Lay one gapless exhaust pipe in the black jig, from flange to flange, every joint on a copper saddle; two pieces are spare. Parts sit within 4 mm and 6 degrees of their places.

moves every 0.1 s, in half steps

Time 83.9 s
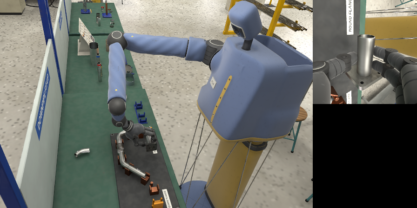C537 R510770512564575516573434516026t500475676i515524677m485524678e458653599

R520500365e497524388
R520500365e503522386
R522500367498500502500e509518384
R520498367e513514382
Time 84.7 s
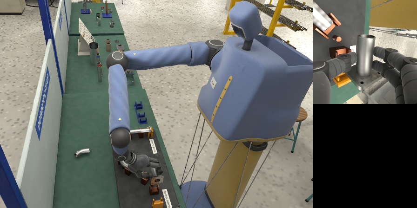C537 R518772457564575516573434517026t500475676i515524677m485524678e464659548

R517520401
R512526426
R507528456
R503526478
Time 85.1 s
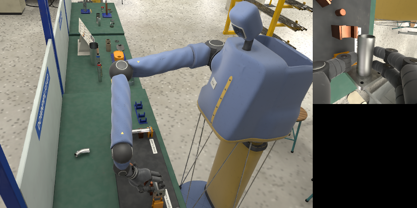C537 R520777443564575516574434516026t500475676i515524677m485524678e470663532

hold
R502504500
hold
hold
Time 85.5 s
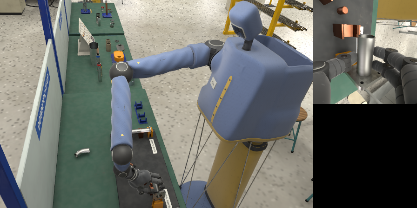C537 R520779443564576515574435516026t500475676i515524677m485524678e470665531

hold
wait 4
R504510502496500500500
R504524502494502502500
R504532504494504502500
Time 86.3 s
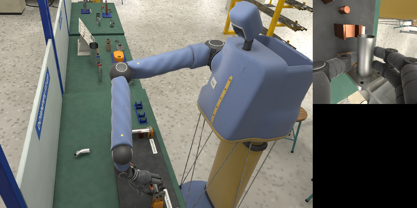C537 R520782443563576513574435517026t500475676i515524677m485524678e470667532

R504530502
R504530500496502500500
R502526498498500500500
R500522500
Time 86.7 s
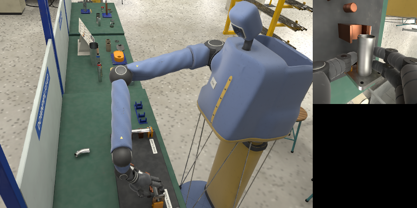C537 R520789444563577511575436518026t500475676i515524677m485524678e470672534

R502518500
R502516500
R502512500
R502506500
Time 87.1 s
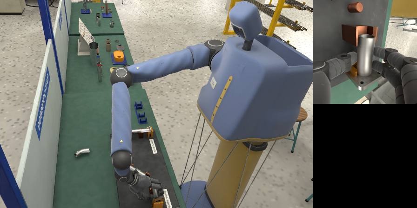C537 R520793444563577511575436518026t500475676i515524677m485524678e470675533

hold
hold
R502500498t500511496i500492498m500492498
R502498498t500499500i500499500m500499500
Rt500498500i500501500m500501500
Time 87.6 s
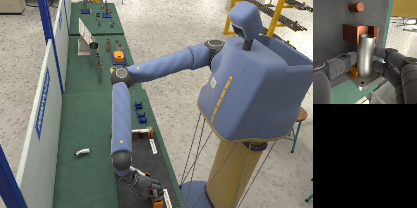C537 R520793443563577511575436518028t500475676i515525678m485525678e470675533

R502498500t500498500i500503500m500502500
R500498500t500497500i500504500m500504500
R500494500t500492500i500508500m500508500
R494488498i500506500
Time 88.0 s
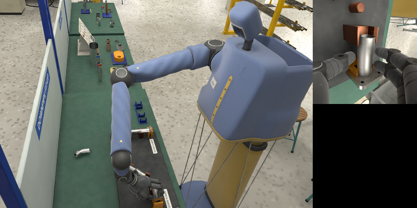C537 R519792443563577511575436518041t500468677i515531678m485531678e470674533

R488478496m500504500
R478466495
R474454495i500501500
R470436503500496502500
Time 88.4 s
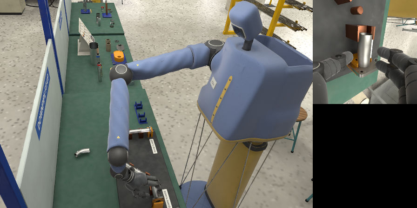C537 R514785443563577511575436518046t500465677i515533678m485533678e470670533

R462424517500488504500e500424494
R439438542498472510500e505404480
R416464562496458514500e517394466
R402482573494448518500e525398459
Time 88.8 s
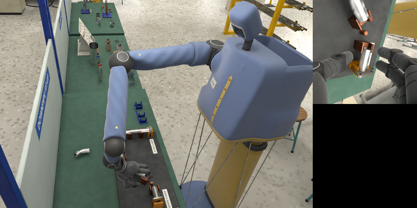C537 R499774453553582522574443536046t500465677i515534678m485533678e470651532

R398492575492442518500
R398496577490438518500
R398498577488438518500
R398496579484440516500
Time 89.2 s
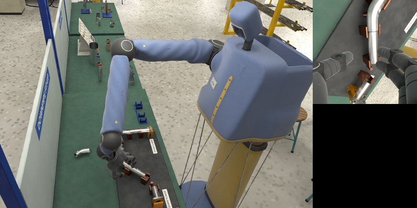C537 R477774469530590532557456570046t500465677i515534678m485533678e473633529

R398496581482440514500e487456548
R400498581482440514500e474478575
R400498581482440512500e468490591
R398498581480440509500e473480597
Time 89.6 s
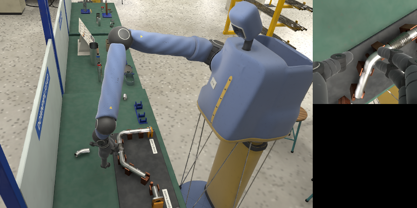C537 R455774486509596528524471593046t500465677i515534678m485533678e468625545

R398496581480440507500
R400496579478442505500
R400496579478442501500
R398498579478442499500
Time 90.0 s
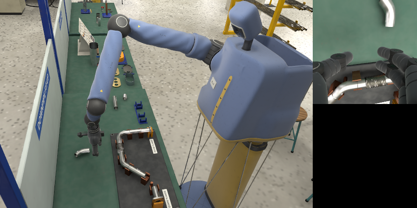C537 R432774503498599514482486597046t500465677i515534678m485533678e465618567

R398504579480442497500
R402512573482448496500e481540613
R410522566484456494500e475582619
R429534556490470496500e479598597
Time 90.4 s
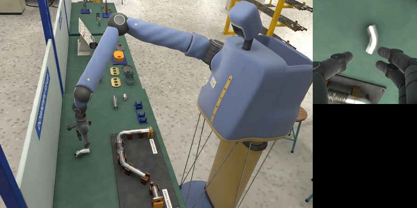C537 R414776516499600503452497588046t500465677i515534678m485533678e461624590

R451540537494484498500e484596560
R476538517e489580532
R492530504e492564518
R502516498e496540510
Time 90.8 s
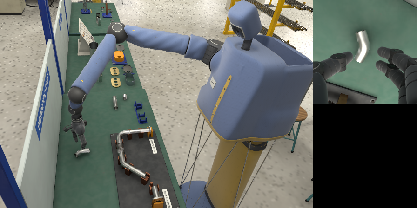C537 R407785522500600500446500584046t500465677i515534678m485533678e459640599

Re498520502
hold
hold
R504516498
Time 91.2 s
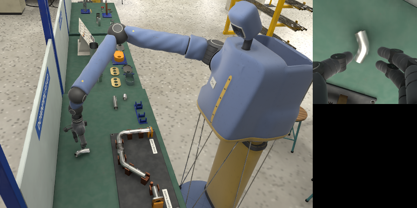C537 R407786522500600500446500584046t500465677i515534678m485533678e459642600

R504536494
R504552494
R504554494500502502500
R504548496
